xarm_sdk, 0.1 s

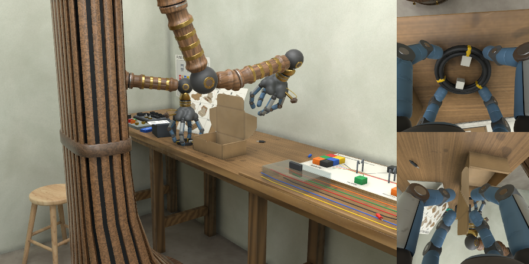R 627 -117 230, -14 58 -81, -85 34 39, 44, tips 0 -32 179, 32 0 179, 0 32 179, -32 0 179. L 456 273 20, 0 0 -100, -71 71 0, 99, tips 0 59 178, 59 0 178, 0 -59 178, -59 0 178. Base. Camera -645 -1663 594, 51 83 -23, 85 -52 -1
right.set_servo_cartesian([627.0, -116.8, 229.7, 154.1, 26.4, -124.0])
right.set_gripper_position(193)
right.move_thumb(0.0, -31.8, 178.6)
right.move_index(32.2, 0.2, 178.9)
right.move_middle(0.1, 32.0, 178.8)
right.move_ring(-31.8, -0.1, 179.0)
left.set_servo_cartesian([456.3, 272.9, 20.0, 180.0, 0.0, -134.9])
left.set_gripper_position(429)
left.move_thumb(0.0, 58.9, 178.1)
left.move_index(59.0, -0.2, 178.1)
left.move_middle(-0.3, -59.3, 178.3)
left.move_ring(-59.3, 0.1, 178.1)
base.move(0.0, 0.0, 0.0)

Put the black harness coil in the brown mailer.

right.set_servo_cartesian([627.2, -116.9, 229.6, 154.1, 26.3, -123.9])
right.set_gripper_position(194)
right.move_thumb(0.0, -31.9, 178.5)
right.move_index(32.6, 0.1, 179.1)
right.move_middle(0.1, 32.4, 178.9)
right.move_ring(-32.2, -0.1, 179.1)
left.set_servo_cartesian([456.1, 273.0, 29.2, 180.0, -0.1, -134.9])
left.set_gripper_position(365)
left.move_thumb(0.0, 40.8, 173.1)
left.move_index(32.0, 0.7, 171.1)
left.move_middle(-0.3, -31.3, 170.3)
left.move_ring(-31.3, 0.1, 170.1)
base.move(0.0, -0.1, 0.0)
